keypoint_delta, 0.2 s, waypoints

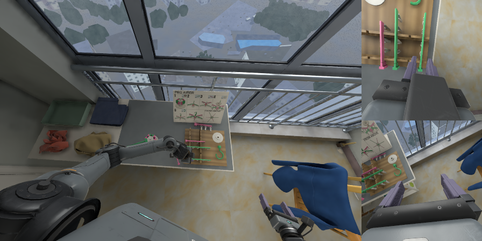R 451 700 -136, 21 74 64, 94 3 -35, 94. L 74 864 89, 37 93 -6, -14 -1 -99, 28. Base. Head 22 67. Camera 1007, 0 92 39, 100 0 0

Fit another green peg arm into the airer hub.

R500500500 L507517494510497506504496507 B500500500
